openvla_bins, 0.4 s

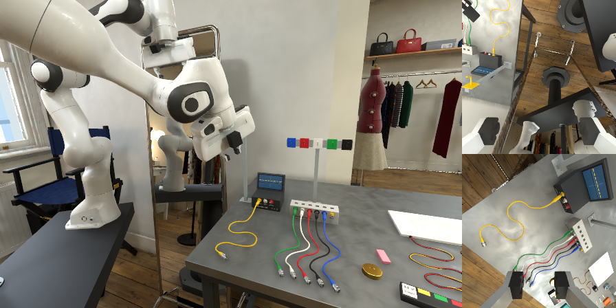R 2 -1 649, 26 81 53, 76 -51 41, 30. L -225 -301 796, 11 99 13, -97 8 23, 80. Camera 1264, -4 -97 -24

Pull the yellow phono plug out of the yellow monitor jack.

156 175 175 158 193 164 97 128 128 128 128 128 128 255
